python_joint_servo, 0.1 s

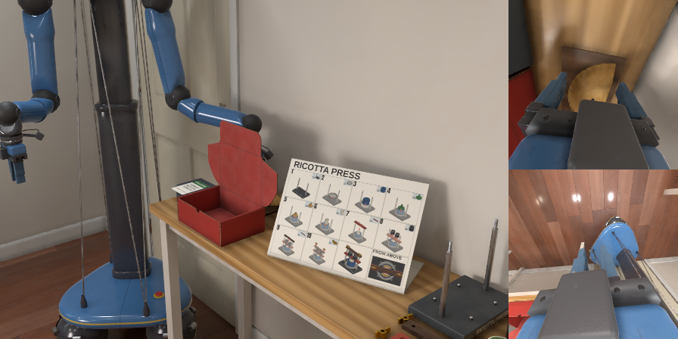R joints 5 -1 105 0 -103 45, 425 -243 159, 0 1 -100, -77 -64 0, 26. L joints 59 5 79 -1 -89 156, 261 533 61, -6 -5 -100, -58 81 -1, 94. Torso joints 845. Base. Camera 2238 450 841, -94 5 -35, 5 100 -1
right.servo_j([0.082, -0.023, 1.825, 0.006, -1.802, 0.792])
right.gripper.move(0.026)
left.servo_j([1.038, 0.088, 1.387, -0.021, -1.548, 2.726])
left.gripper.move(0.094)
torso.move(0.845)
base.move(0.000, 0.000, 0.000)

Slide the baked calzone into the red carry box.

left.servo_j([1.039, 0.108, 1.285, -0.022, -1.465, 2.732])
